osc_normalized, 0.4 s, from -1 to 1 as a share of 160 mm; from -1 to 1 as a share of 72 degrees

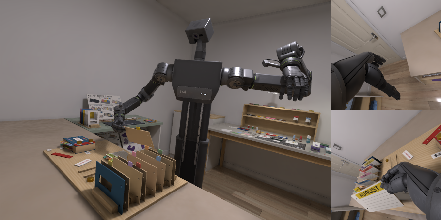R 281 -332 171, 35 92 -16, 82 -38 -42, 0, tips 13 36 103, 19 45 105, 5 44 105, -9 35 47, -18 34 43. L 395 360 419, 0 0 -100, -100 0 0, 81, tips 13 10 103, 18 -89 104, 3 -90 105, -11 -90 102, -24 -88 86. Base. Camera 1102 124 400, -96 -27 -12, -29 95 10

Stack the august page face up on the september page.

[0.080, -0.124, -0.083, 0.113, 0.278, -0.010, 1.00, -0.007, 0.001, 0.005, 0.000, 0.000, 0.000, 0.000, 0.000, 0.000, -0.002, 0.006, -0.007, -0.002, 0.006, -0.006, 0.002, -0.002, 0.000, 0.000, 0.000, 0.000, -1.00, 0.000, 0.000, 0.000, 0.000, 0.000, 0.000, 0.000, 0.000, 0.000, 0.000, 0.000, 0.000, 0.000, 0.000, 0.000, 0.000, 0.000, 0.000]
